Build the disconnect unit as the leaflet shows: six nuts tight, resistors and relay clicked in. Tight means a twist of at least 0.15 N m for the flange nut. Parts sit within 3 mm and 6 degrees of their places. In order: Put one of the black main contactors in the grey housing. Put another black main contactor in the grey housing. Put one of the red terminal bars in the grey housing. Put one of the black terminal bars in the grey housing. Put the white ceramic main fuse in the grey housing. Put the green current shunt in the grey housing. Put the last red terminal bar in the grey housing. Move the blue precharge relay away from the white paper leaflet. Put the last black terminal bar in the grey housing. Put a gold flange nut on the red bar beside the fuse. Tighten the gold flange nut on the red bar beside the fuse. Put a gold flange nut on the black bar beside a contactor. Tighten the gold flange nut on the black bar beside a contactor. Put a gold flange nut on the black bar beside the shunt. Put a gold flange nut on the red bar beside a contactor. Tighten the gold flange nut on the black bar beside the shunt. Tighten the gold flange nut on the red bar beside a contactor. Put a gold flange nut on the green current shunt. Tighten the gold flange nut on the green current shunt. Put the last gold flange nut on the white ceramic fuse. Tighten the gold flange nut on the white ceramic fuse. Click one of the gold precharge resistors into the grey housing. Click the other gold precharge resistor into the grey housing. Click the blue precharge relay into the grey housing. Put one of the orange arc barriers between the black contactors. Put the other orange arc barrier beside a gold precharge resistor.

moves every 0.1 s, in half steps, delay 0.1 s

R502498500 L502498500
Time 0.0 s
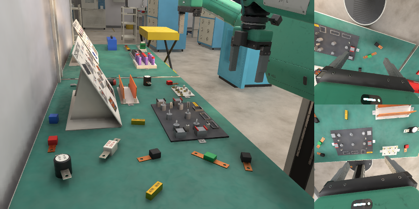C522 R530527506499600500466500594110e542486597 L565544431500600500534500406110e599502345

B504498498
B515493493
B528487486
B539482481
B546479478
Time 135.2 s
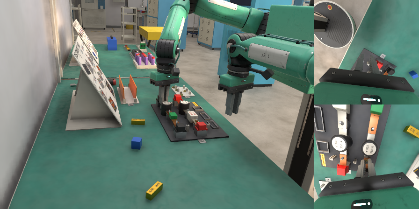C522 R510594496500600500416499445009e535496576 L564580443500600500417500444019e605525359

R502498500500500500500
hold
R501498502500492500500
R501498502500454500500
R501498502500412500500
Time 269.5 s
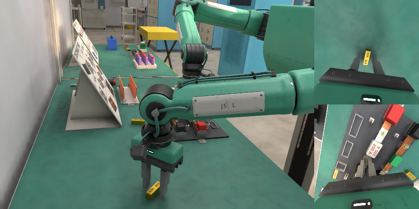C522 R534594478500600500435500424010e533504565 L503600373499600500415499553036e595529367

hold
L501496502500500500464
hold
hold
hold
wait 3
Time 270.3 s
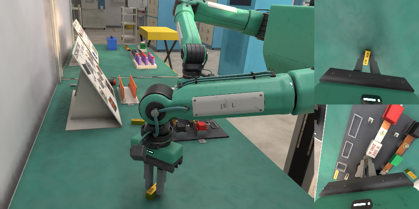C522 R534594478500600500435500424010e533504565 L503600373500600500415499553015e595529367

hold
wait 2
R501498502498500500510
R501498502498500500508
R501498502500500500500
hold
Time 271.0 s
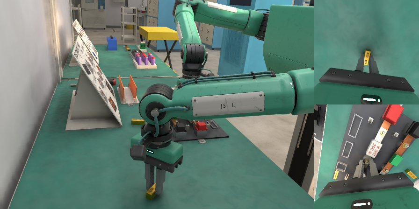C522 R534594478500600499435499424018e533504565 L503600373500600500415499553015e595529367

R500488502 L503488505
R498466501 L506470510500498502500
R477456495500488500500 L518456529500492502500
R438460483500472500500 L537454560500484500500
R406476472500458500500 L550462586500480498500
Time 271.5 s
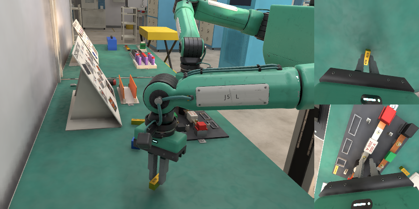C522 R530588477500600500439500420018e533501565 L505594377499600500413499550015e597527365

R386492467500450500500 L556474602500476498500
R379504465500448500500 L561480607500474498500e512486491
R379510465500448502500 L563482609500474500500e505482495
R389518466498450501500 L564482614502474500500
R406528472498456501500 L564484612502474499500
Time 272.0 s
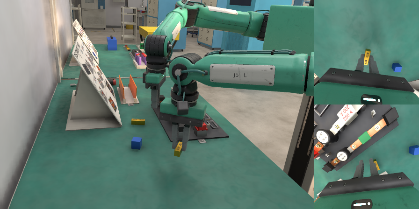C522 R499587468501600500481501402018e533509554 L520588404498600499404499529015e603522361

R430534482500468502500 L564484612502472499500
R465536492499484504500 L564484612500472498500
R488526497499494504500 L566484614500474498500e470492522
L564484614500474498500e465492525
L564484612502472500500e462494530
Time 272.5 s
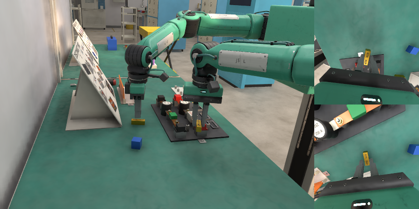C522 R487595464500600500501500400018e534520542 L537584433499600499400499505015e600521363

R501500502 L563488609502472500500e456500537
R501500502 L560496604500476498500e451504544
L554508595500478498500e450510548
L543526578500482500500e460518540
L533546553502488500500e472530532
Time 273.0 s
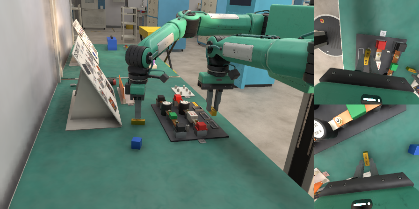C522 R487595464500600500501500400018e534520542 L553584460499600499402499482015e588520373

L519552531502492499500e483530521
L509544512e494526507
L503526503
L502510500
hold
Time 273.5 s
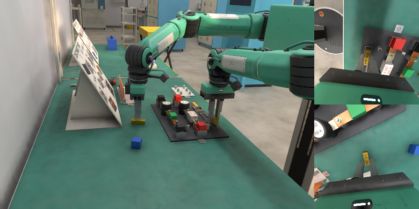C522 R487595464500600500501500400018e534519542 L556595465500600500403500477015e584526378

hold
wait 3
R501498502500500500518
hold
hold
hold
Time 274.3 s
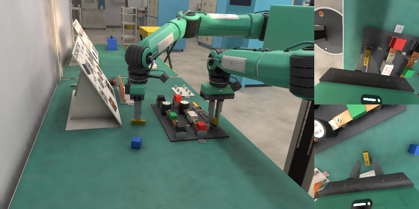C522 R487595464500600500501500400036e534520542 L556595465500600500403500477015e584527378

R504502501 L500502500
R504508501498502500500 L500506498498500501500
R504516501498504500500 L500506498
R501522502
R501520502
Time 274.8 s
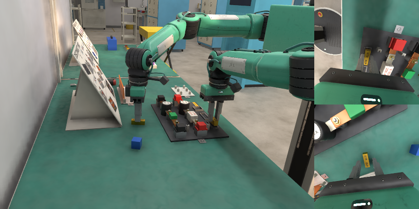C522 R487598464500600499499499400036e534521542 L555596465499600499403499477015e584527378

hold
hold
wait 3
L500500500
hold
hold
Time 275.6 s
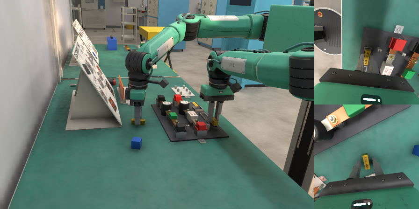C522 R487600464500600499499499400036e534523542 L555596465499600499403499477015e584527378

hold
hold
hold
hold
R501498502500500500464
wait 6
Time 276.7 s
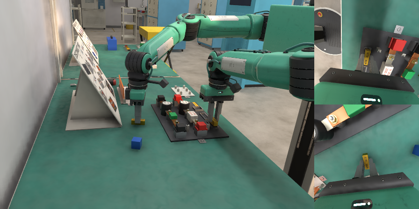C522 R487600464500600499499499400015e534523542 L555597465499600499403499477015e584527378

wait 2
L503496503
L503502503
L501512502500502498500
L501522502
L501524502500500500500
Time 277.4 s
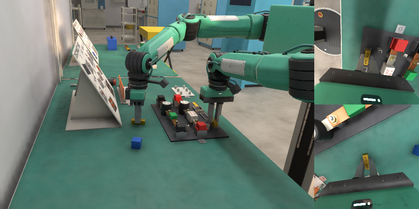C522 R487600464500600499499499400015e534523542 L555598465500600500403500478015e584528378

L502522500
L504522501
hold
hold
hold
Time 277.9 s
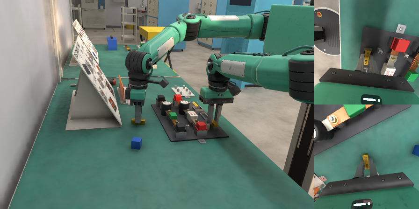C522 R487600464500600499499499400015e534523542 L555599465499600499403499478015e584529378

hold
hold
R500498500
hold
R502498500
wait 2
L504508501
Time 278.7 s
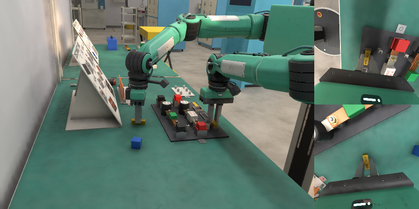C522 R487600464500600499499499400015e534523541 L555599465499600499403499478015e584529378

L502496500
L502492500
hold
hold
L502492500500500500533
hold
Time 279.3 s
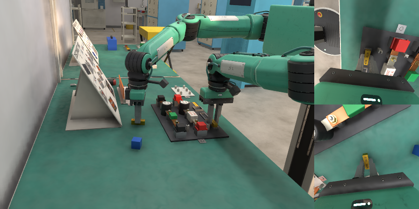C522 R487600464500600499499499400015e534523542 L555599465500600500403500478015e584529378

hold
hold
L501500502
hold
L501490502
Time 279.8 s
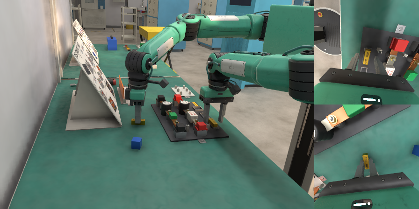C522 R487600464500600499499499400015e534523542 L555598465500600500403500478048e584529378

L502472500
L491452494
L471440483500504500500
L446446469500510500500
L423462451500512500500e509476490
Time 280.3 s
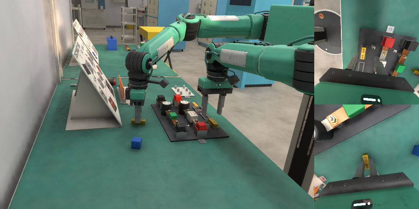C522 R487600464500600499499499400015e534523542 L551588462500600500402500480048e585524377

L407482443500514500500e506486493
L401494440500516500500e500498498
L401498440500516500500e494502507
L398500437498516501500
L398500437498518501500
